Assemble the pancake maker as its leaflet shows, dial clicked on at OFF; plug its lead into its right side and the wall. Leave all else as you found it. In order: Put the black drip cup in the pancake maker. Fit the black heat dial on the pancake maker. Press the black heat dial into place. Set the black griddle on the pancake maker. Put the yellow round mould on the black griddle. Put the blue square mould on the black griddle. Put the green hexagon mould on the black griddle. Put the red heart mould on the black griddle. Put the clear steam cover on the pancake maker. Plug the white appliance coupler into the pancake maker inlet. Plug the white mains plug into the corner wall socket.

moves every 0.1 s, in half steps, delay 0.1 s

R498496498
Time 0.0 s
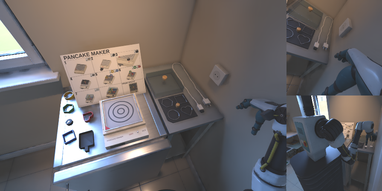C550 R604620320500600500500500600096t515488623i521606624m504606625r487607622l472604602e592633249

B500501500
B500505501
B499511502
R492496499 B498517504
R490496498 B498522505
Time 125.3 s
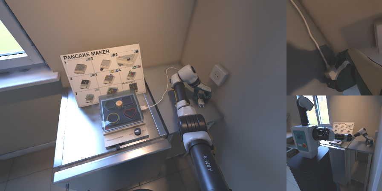C550 R585659373512590457597499525035t515520625i523572626m506568626r490540566l479539560e543616307

Rt501510498i500496499m500496498r500500499l500500499
Rt502520496i499491498m500492497r500500497l500500497
Rt502528492i499488496m499488495l501500497
Rt502525493i499488497r500500497
Rt502523494m499488496r500500497l501501497
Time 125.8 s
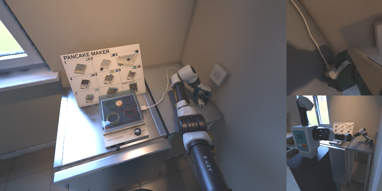C550 R585659373512590457597500525032t515523624i523570625m506567625r490540563l479539557e543616307

Rt501518496i499490498m500490497
Rr500500497l500500498
Rr500500497l500500498
Ri499491498l500500498
hold
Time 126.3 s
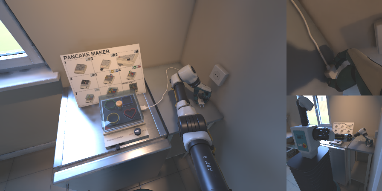C550 R585659373511590457597500525032t515522624i523570625m507567625r491540558l479540553e543616307

Rt502519495r499501498l500501498
hold
R499488494
R499478496r500502499l500501499
R499462496500494500500
R497450495500488500500
R495450493500478500500
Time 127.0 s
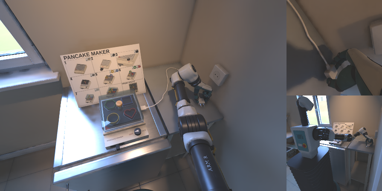C550 R585655373513590457596500528032t515522624i523570625m507567625r490542556l478541551e544618306

R491452492500468500500
R489458492500462500500
R491460492502462500500
R493462493500462500500
R492464497500460500500
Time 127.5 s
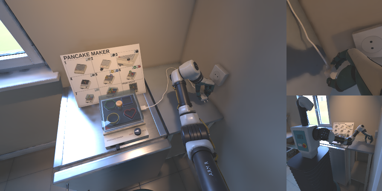C550 R584645372523590463586500552032t515522624i523570625m507567625r490543556l478541551e548626301

R492466499500460500500
R494466501500462500500
R496466501500462500500
R494466501498460500500
R496468501498460500500
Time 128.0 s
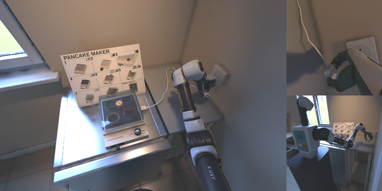C550 R583637373535590473563500578032t515522624i523570625m507567625r490543556l478541551e554631297

R497468504500462500500
R497470504502462502500
R497470504502462502500
R497468504502460502500
R497470504500460500500
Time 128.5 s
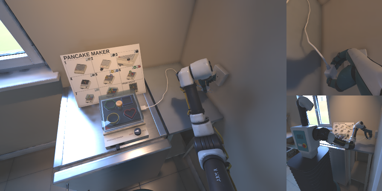C550 R583630375542590486532500595032t515522624i523570625m507567625r490543556l478541551e562631294

R497468506500462500500t503520495
R497468508500462500500t502519496m499490497
R497468508500462502500t502520495
R496468510500460502500t502523494i499489498m499489496
R496468510502464500500t502526492i499488497m499488495
